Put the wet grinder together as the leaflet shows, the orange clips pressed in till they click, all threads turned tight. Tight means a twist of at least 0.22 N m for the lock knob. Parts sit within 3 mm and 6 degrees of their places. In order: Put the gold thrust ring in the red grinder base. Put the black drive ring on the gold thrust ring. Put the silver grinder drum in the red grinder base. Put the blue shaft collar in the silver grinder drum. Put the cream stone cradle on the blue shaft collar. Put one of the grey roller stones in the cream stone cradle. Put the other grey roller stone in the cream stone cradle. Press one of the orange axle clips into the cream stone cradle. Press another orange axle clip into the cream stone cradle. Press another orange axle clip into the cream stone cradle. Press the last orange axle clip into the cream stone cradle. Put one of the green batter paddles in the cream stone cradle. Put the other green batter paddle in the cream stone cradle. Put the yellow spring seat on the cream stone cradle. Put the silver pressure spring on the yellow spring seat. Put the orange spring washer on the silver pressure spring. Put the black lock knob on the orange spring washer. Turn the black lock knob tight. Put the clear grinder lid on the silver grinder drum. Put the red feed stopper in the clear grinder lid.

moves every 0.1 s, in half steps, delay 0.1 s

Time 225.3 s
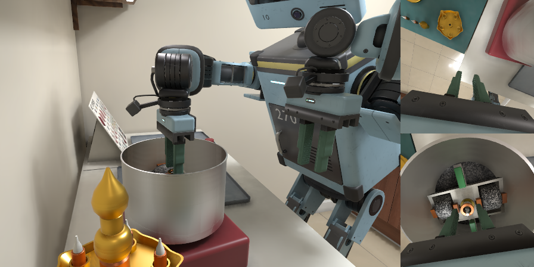C516 R487563399500600500458500591041e499514475 L550547365500600500454500589027e621499336

R499430542500502500500
R498440575500504498500
R496456603500506498500
R495470619500506498500
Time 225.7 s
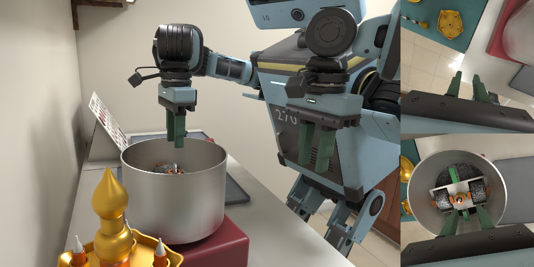C516 R487548411500600500460500592041e490505490 L550547365500600500454500589027e621499336

R496482627502506500500e450488624
R496494627502506498500
R496506627
R496516627500504498500
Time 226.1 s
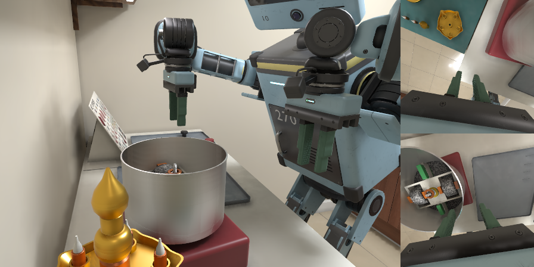C516 R486544435499600500464500593055e482504510 L550547365500600500454500589027e621500336

R496526627500506498500
R496532625502506498500e498522625
R497536623502506498500e510520627
R497536623500506498500
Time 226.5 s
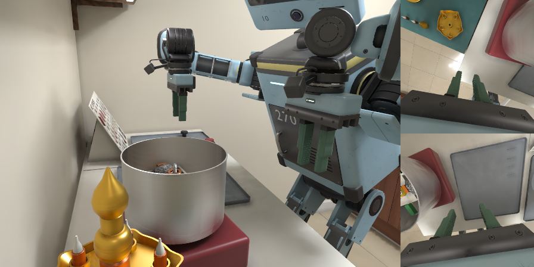C516 R485549462499600500467500594055e480509537 L550547365500600500454500589027e621500336

R495536623500506500500
R495538623502506500500
R495534621
R495534619500504498500
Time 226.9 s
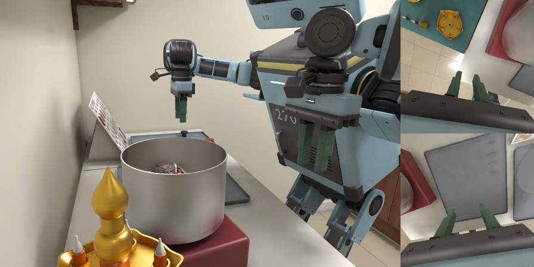C516 R484558493499600500472500596055e490516571 L550547365500600500454500589027e621499336

R495534619500506500500
R495534621500506500500
R495534621502506500500
R495534621502506500500
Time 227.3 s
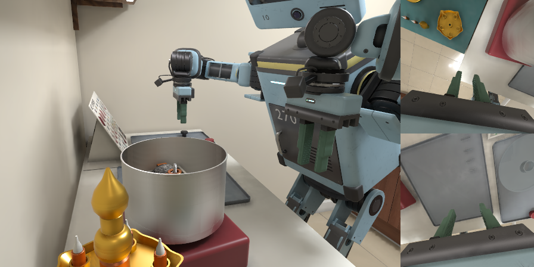C516 R484564516500600499475500597055e504520590 L550547365500600500454500589027e621499336

R495534619500506500500
R495534621500506500500e604508559
R493534620500506500500e602510546
R493534618500506500500e594508535
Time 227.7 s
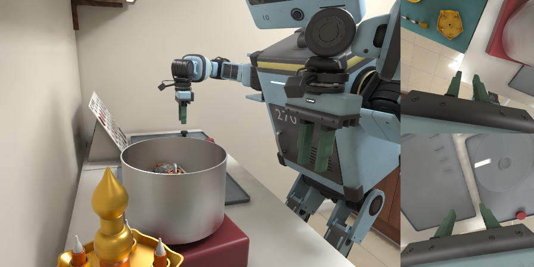C516 R483572543500600500479500598055e528521605 L550547365500600500454500589027e621499336

R493534620502504502500
R495536621502504502500
R495536621502506500500
R493534620502506500500e551500508
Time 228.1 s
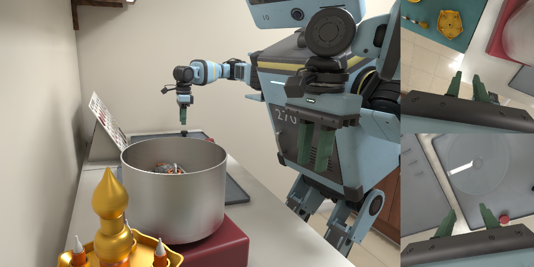C516 R483580569500600500483500599055e547522611 L550547365500600500454500589027e621499336

R493534622502506500500e540504504
R495534623500506500500e530504503
R495534621500506500500e520504501
R493532620502504502500e504502501
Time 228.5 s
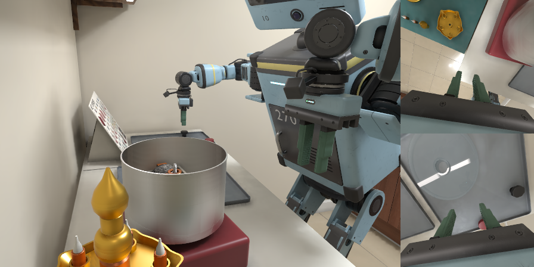C516 R482588596501600500487501599055e556522612 L550547365500600500454500589027e621500336

R495534619502504500500e496506499
R494532614502506502500e484508499
R494530600e478508499
R493522580502504500500e474504498
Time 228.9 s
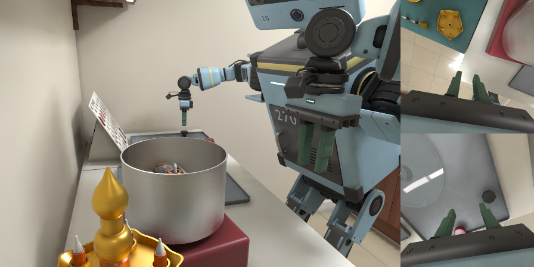C516 R482595623500600499491501600055e556523612 L550547365500600500454500589027e621500336

R494514554e480508497
R495508532e486506498
R498504514
hold
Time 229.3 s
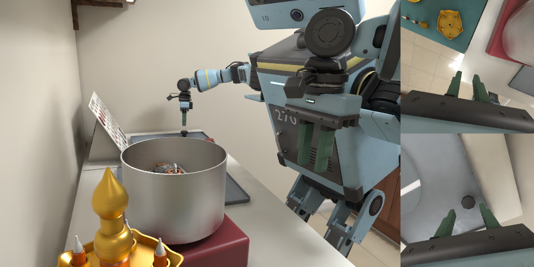C516 R481599636500600500493500600055e551525612 L550547365500600500454500589027e621500336

hold
hold
hold
R500508500
R500518500
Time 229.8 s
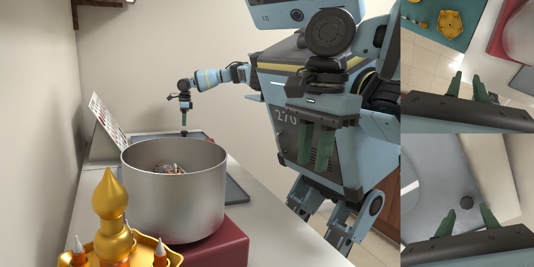C516 R481599636500600500493500600055e551525612 L550547365500600500454500589027e621500336

R500532498
R502544498
R500544498
R498538498
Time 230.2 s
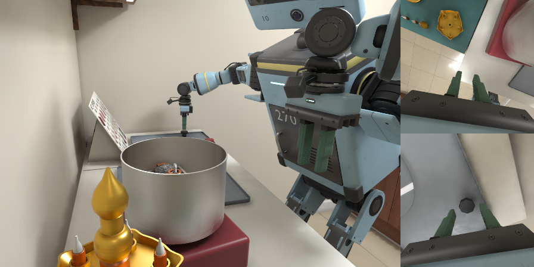C516 R482605636500600500493500600055e550526611 L550547365500600500454500589027e621500336

R500528500
R500518500
R500508500
R500504500
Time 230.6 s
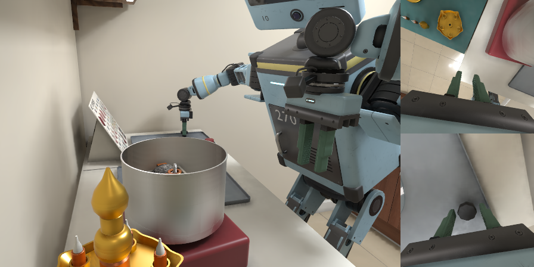C516 R481612636500600500493500600055e547527611 L550547365500600500454500589027e621500336

hold
hold
R500500500500502500460
R500500500500502500460
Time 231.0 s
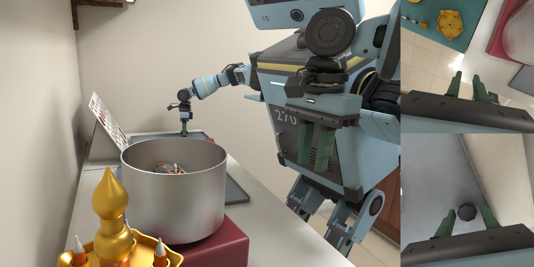C516 R481613636500600500493500600055e547527611 L550547365500600500454500589027e621500336

R500500500500500500460
R500500500500500500490
R500500500500500500490
R500500500500500500490
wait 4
R500488500
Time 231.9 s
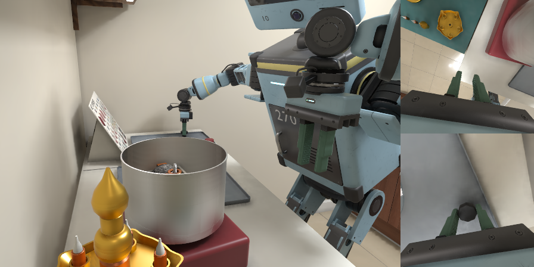C516 R481613636500600500494500600039e547527611 L550547365500600500454500589027e621500336

R500474498500498500500
R503460482500490500500
R502452460500480500500e532496505
R503454430500466500500
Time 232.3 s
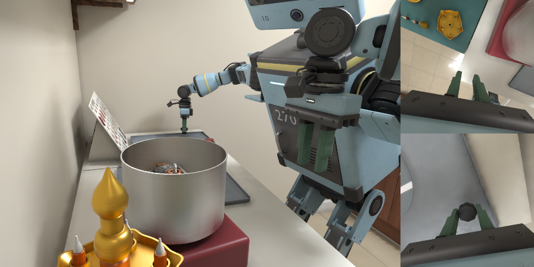C516 R482606633500600500488500599039e550525611 L550547365500600500454500589027e621500336

R503460403500454500500
R506462387500446500500
R507462382498442500500
R507462380498440498500e502496500
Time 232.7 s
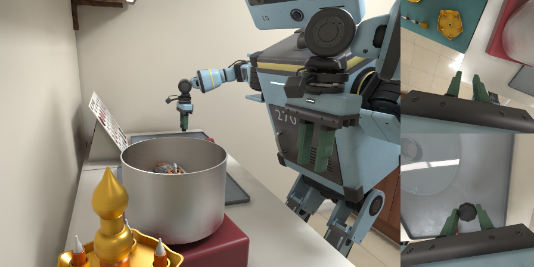C516 R482597612499600501454499589039e556523612 L550547365500600500454500589027e621499336

R507460382500440498500e492500499
R505460381500442500500e484496499
R507460380498442500500e472500498
R505460379498440500500e458500495
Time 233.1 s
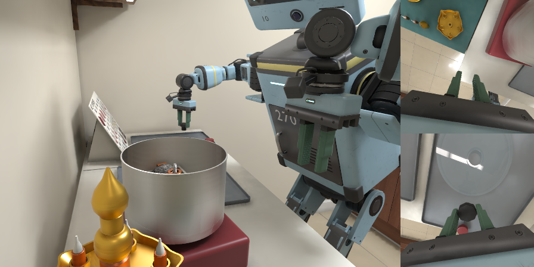C516 R483586582499600501417499555039e554522612 L550547365500600499454500589027e621499336

R505462381500440498500e443504491
R505460381500442500500
R507460382498442500500
R507460382498442500500
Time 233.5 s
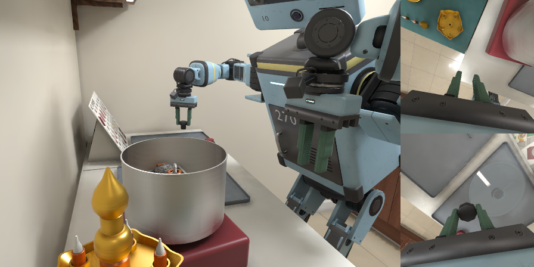C516 R484579560500600501402499518039e544522610 L550547365500600500454500589027e621500336

R507460382500442500500
R505460381500442500500
R505460381500442500500
R507462382500442500500
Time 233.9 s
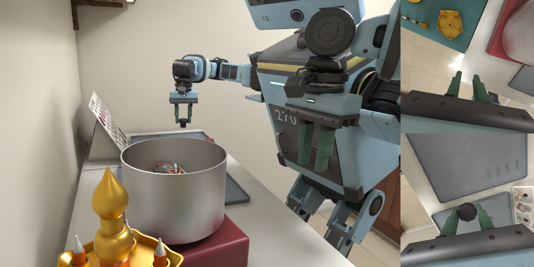C516 R484570533499600501404500474039e523521603 L550547365500600499454500589027e621500336

R507462382500440500500e396484417
R506462384500440498500e404476406
R504462383500442500500
R505464381498442500500
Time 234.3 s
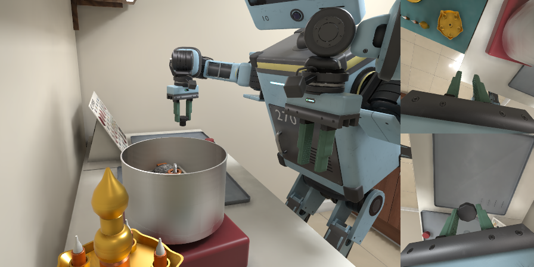C516 R485562507500600501425501433039e499518584 L550547365500600499454500589027e621499336

R505464379498442500500
R505462381500442502500e446474382
R507464382500442502500e459470378
R507464382500440500500e470472380
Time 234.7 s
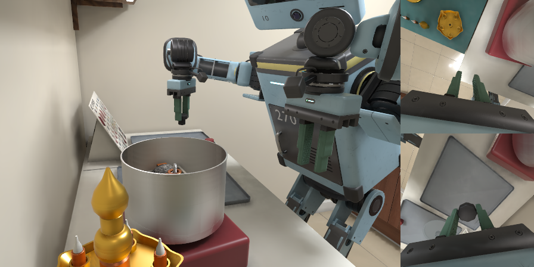C516 R486553481500600501462501408039e484514559 L550547365500600499454500589027e621499336

R505462381498440500500
R505464381498442502500
R505466379500442502500
R505466379500440502500e513472379
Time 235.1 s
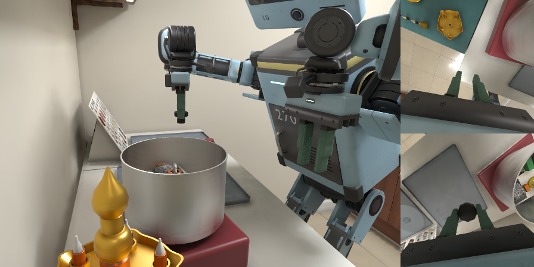C516 R487545454500600501506501400039e479508532 L550547365500600500454500589027e621499336

R505470379498440502500e526456387
R503482379498440502500e534468388
R503496379498440502500e540490387
R502524385498444502500 Le500500500
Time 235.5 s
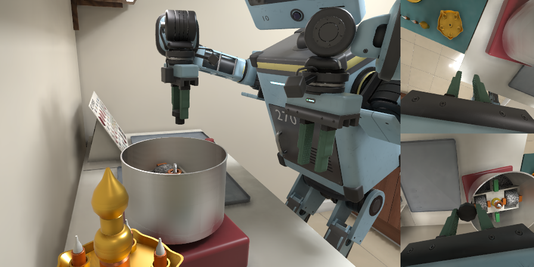C516 R488540427500600501551501414039e484501505 L550547365500600499454500589027e621499336

R500542395498450502500
R499552417500458502500
R500536437498468502500
R498530459498478502500
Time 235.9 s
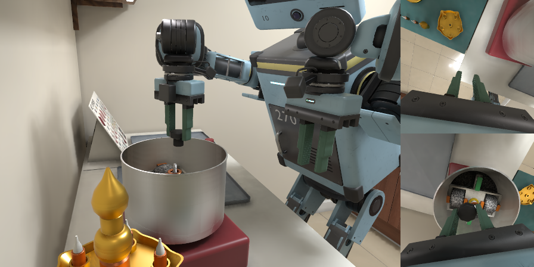C516 R489548406500600501578501437039e494506483 L550547365500600500454500589027e621499336

R498518475500488502500
R498508489
hold
hold
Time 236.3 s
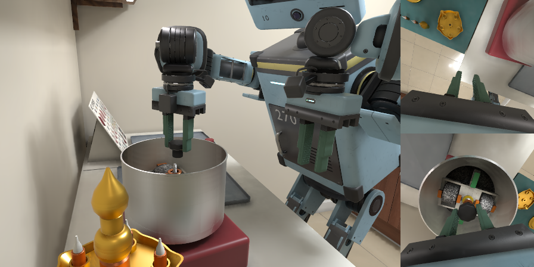C516 R488552401499600500583501444039e498508477 L550547365500600500454500589027e621499336

hold
hold
hold
R497508493
R492516489
